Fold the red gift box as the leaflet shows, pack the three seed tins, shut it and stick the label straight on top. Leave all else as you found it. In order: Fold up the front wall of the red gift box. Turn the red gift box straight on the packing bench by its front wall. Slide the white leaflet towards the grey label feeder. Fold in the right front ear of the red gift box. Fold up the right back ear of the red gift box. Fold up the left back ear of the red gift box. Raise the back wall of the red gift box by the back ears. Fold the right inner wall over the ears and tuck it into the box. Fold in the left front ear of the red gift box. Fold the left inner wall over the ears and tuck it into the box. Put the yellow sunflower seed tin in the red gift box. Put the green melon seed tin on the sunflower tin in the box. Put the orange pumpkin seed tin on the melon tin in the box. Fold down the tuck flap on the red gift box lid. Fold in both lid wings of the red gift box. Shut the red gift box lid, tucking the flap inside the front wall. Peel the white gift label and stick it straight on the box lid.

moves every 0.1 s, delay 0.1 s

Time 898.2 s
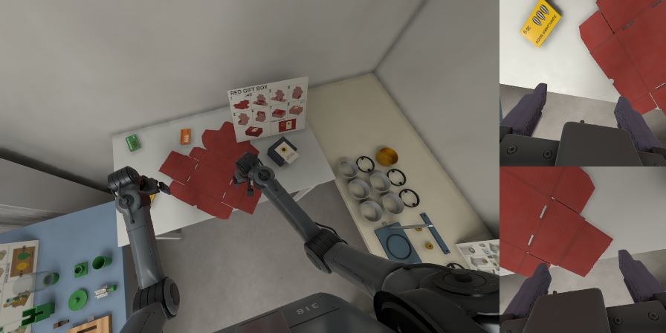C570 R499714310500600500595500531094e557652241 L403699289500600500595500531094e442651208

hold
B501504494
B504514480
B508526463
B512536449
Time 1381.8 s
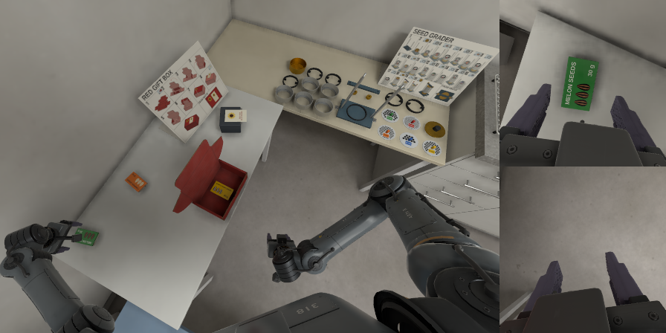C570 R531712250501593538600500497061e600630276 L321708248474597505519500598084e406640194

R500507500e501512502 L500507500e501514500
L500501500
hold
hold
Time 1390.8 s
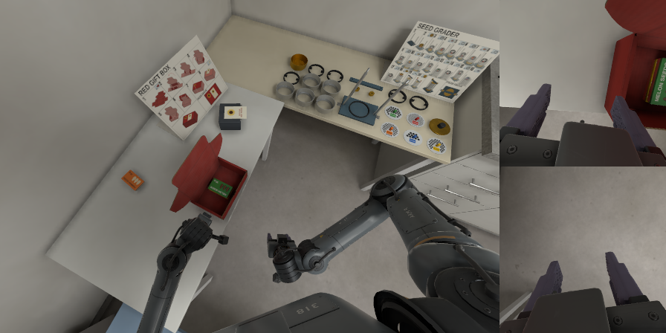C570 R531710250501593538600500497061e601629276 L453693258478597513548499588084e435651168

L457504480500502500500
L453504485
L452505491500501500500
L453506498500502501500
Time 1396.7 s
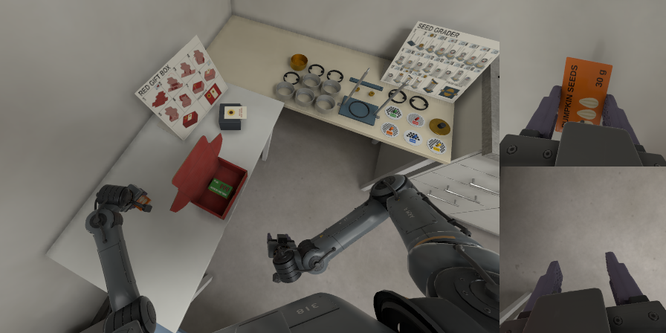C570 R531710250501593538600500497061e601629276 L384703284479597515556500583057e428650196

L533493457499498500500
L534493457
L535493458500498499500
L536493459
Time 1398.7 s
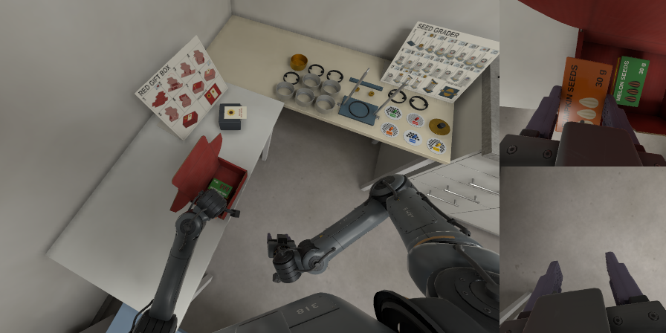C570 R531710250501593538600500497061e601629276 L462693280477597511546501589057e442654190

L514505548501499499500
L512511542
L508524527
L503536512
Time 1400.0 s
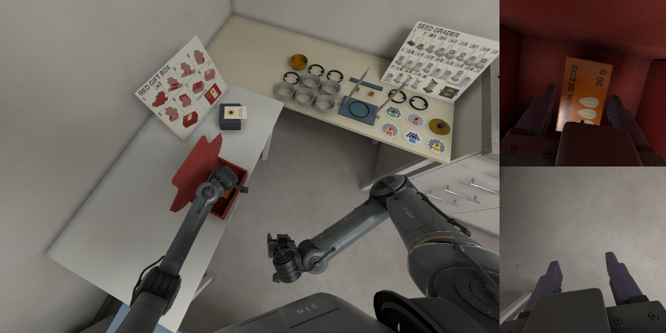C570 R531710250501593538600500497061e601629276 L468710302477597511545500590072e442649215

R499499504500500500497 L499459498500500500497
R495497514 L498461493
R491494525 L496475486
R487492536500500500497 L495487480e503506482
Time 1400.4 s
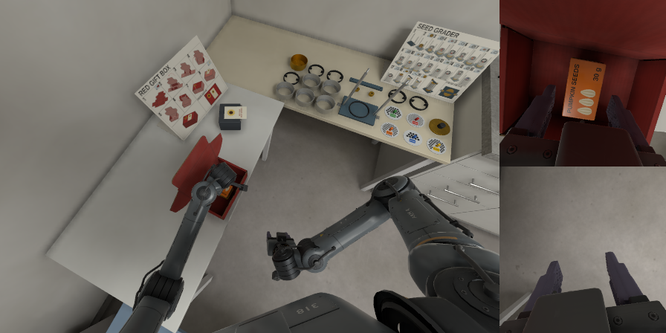C570 R530709253501593538600500497059e603630274 L467698300477597512545500590072e444650212

R484490545500500500496 L493494475e500506478
R484490549 L492497474500500500493e497506475
R484489549 L492497474500500500490e496505475
R484489550 L492497474
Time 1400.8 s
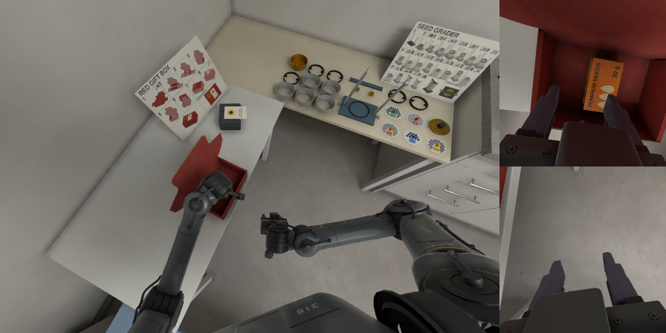C570 R523705271502593537600499497054e610636259 L465694290478597512545499589062e444653202

R483489550501500501495 L493497475500500500496
R483489549 L493498475
R482488549 L493498475499499501496
R482488549 L492497474
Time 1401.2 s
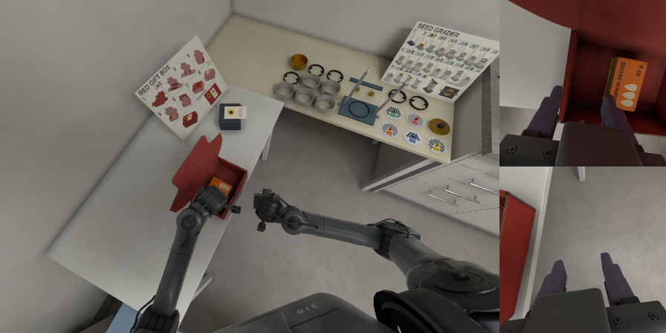C570 R516701293502593537600500496049e602645246 L462692279478597512545499589055e443654191

R483488549501500500496 L493497475500500500496
R483489549 L493498475
R483489549501500500497 L493498474500500500497
R483489548 L492497475e497497474
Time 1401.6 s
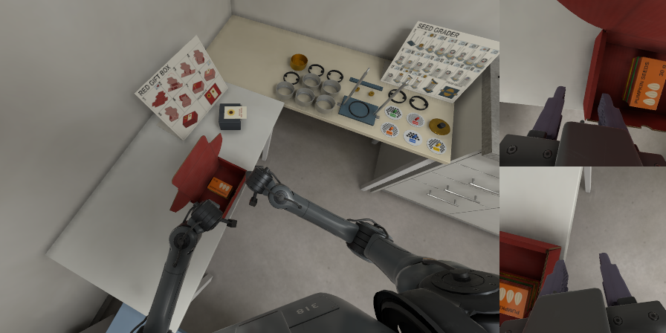C570 R509696314502593537600500496045e586650248 L459691268477597512544500590047e440654180

R484488548 L493497475500500500496
R484488548 L494497474
R485489545 L493497476
R490494528 L495499486
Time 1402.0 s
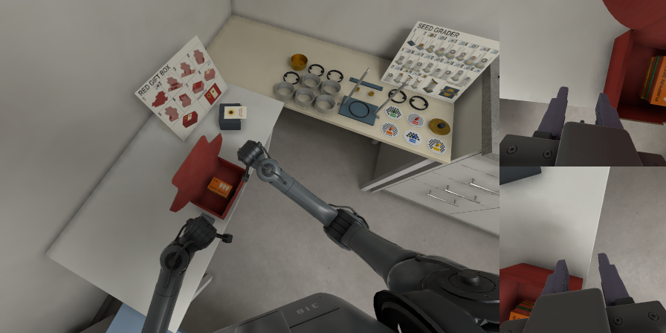C570 R502691335502593538600500496042e570648257 L456690256477597512544499590040e438651168

R497498509500500500497 L499500495
hold
R501499499500500500497
R499500500500500500497
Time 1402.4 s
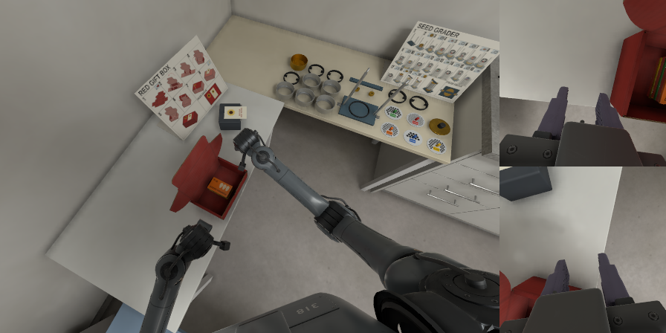C570 R499690342502593538600500496042e565646261 L455689252477597512544500590040e436650164

R499500500 L500500501
hold
hold
hold
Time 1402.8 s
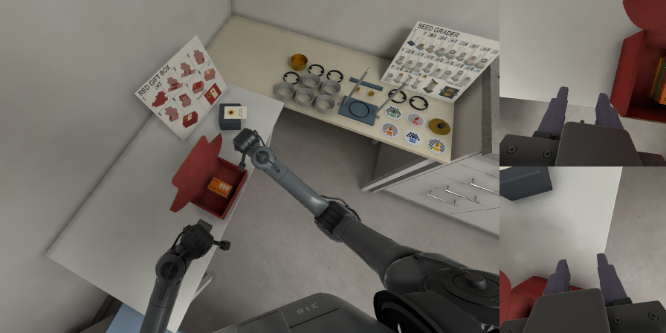C570 R499690342502593538600500496039e565646261 L455689253477597512544500590040e437650164

hold
R500496500e501496499 L500496500e502496500
R500489500e501489499 L500489500e502489500
R500482500e501483499 L500482500e501482500
R500476500e501480500 L499477500e502480500
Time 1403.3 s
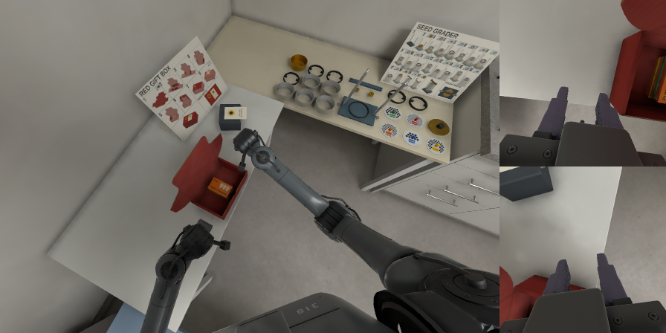C570 R499690342502593538600500496039e565646261 L455689253477597512544500590040e437650164

R500475500e501480500 L500475500e503480500
R501478501e500480500 L500478500e501480500
R500480500e500480499 L500479500e500480500
R499480500e500480499 L500480500e500480500
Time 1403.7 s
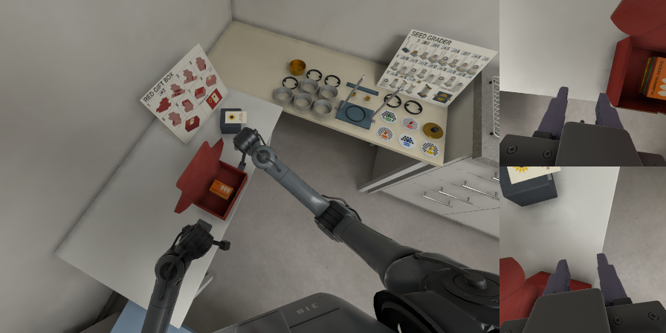C570 R499688342502593538600500496039e565646261 L455688253477597512544500590040e438651164

R500480500e500480499 L500480500e500480500
R500481500e501480499 L500481500e500480500
R500482500e501480499 L500481500e499480501
R500482500e501480499 L500482500e499480501
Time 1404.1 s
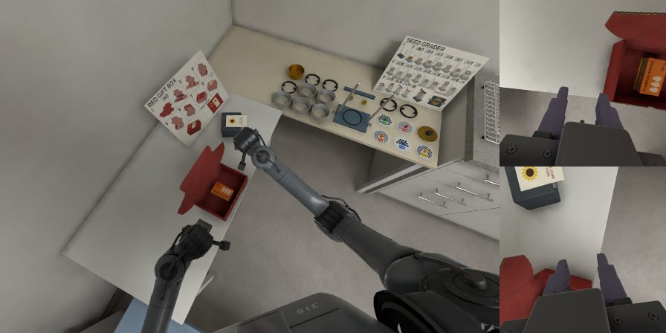C570 R499688342502593538600500496039e565646261 L455688253477597512544500590040e438651164

R500485500e501480499 L500485500e497479501
R500492500e501487499 L500492500e497486501
Le498496501
hold
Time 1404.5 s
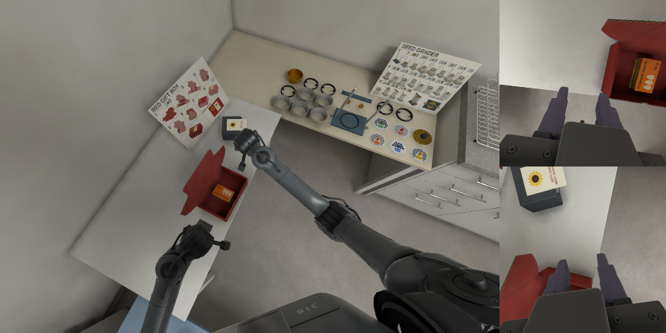C570 R499690342502593538600500496039e565646261 L455690253477597512544500590040e437650164

hold
hold
hold
R500500500 B503495506
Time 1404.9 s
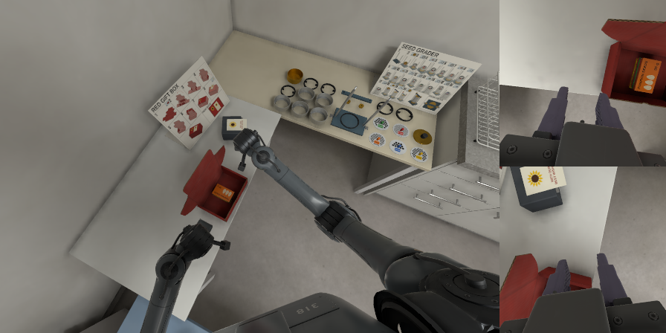C570 R499690342502593538600500496039e565646261 L455689253477597512544500590040e437650164

B511484518
L501500502 B520471533
B527462543
B528460545
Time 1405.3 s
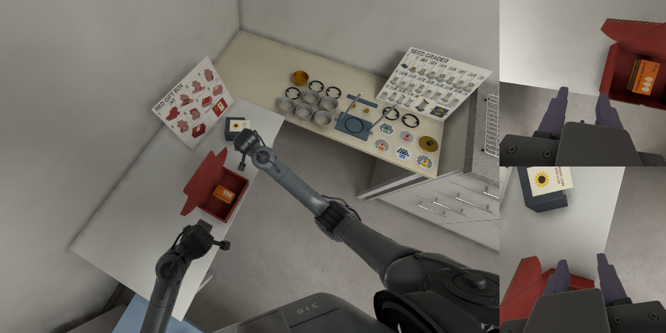C570 R499690342502593538600500496039e565646261 L455689252477597512544500590040e437650164

B525465539
B517476528
B508488514
B504491510
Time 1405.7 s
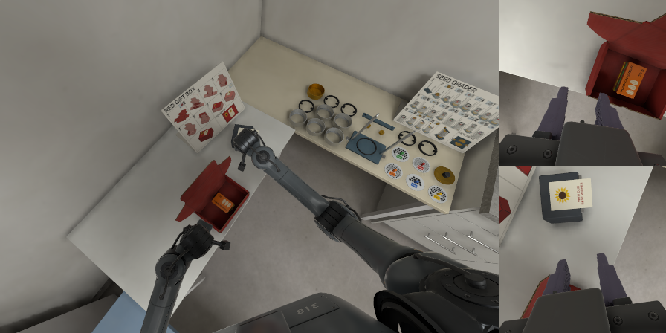C570 R499690343502593538600499496039e565646262 L455689253477597512544499590040e438650164

B508481519
B514467533
B519458542
B520456544
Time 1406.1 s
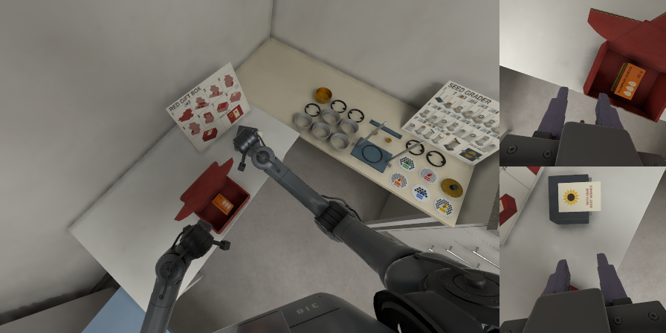C570 R499690342502593537600500496039e566646263 L454689252477597512544500590040e440650165

B518462539
B512473527
B505488512
B502490510
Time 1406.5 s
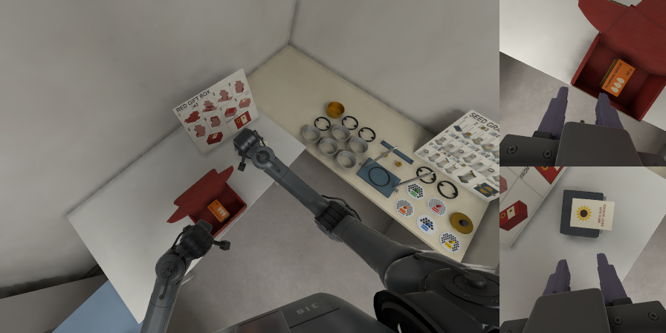C570 R499690343502593538600499496039e565646261 L455689253477597512544499590040e437651164

B505479521
B509463535
B512454543
B512453544
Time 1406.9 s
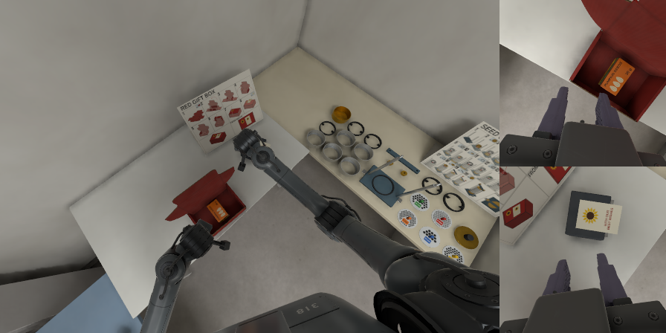C570 R499690342502593538600500496039e565646261 L454689252477597512544500590040e437650164

B510460538
B507473526
hold
hold
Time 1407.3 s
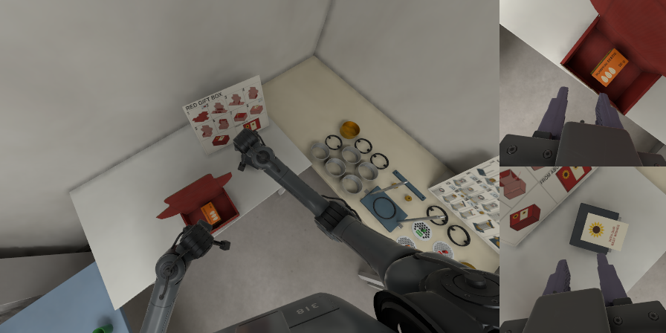C570 R499690343502593538600499496039e565646261 L455689253477597512544499590040e437650164

hold
hold
hold
hold
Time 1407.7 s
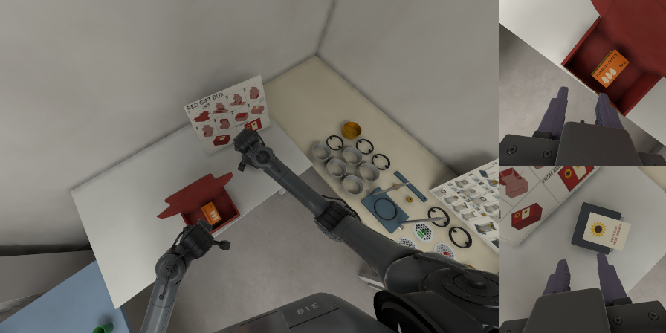C570 R499690342502593538600500496039e565646261 L455689253477597512544500590040e437650164

hold
hold
L498502501500502500500
L495505502501506500500
